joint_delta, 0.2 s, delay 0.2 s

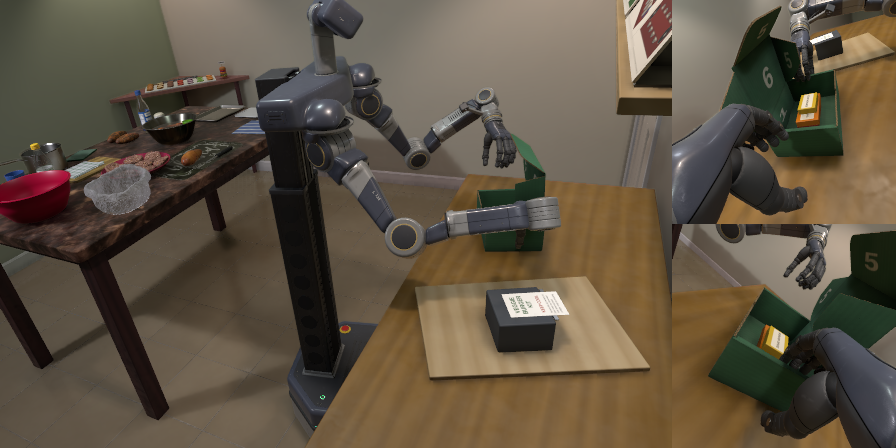R joints 31 57 -45 53 94 -95 -81, 547 -139 75, -5 35 -94, -3 94 35, 60, tips 15 9 124, 21 84 126, 4 85 125, -12 85 121, -28 87 109. L joints 37 44 -21 80 75 -106 -42, 492 207 133, -13 -38 -92, -51 82 -27, 60, tips 15 -9 124, 21 -84 125, 4 -84 125, -12 -84 121, -28 -87 109. Torso joints 600. Base. Camera 417 -1291 752, -27 83 -48, 96 24 -11

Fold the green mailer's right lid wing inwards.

R500501496497492501502495t500499500i500497499m500495500r499497501l500500500 L542517520448535522607500t500500500i500500501m500500500r500500500l500500500 B500500500
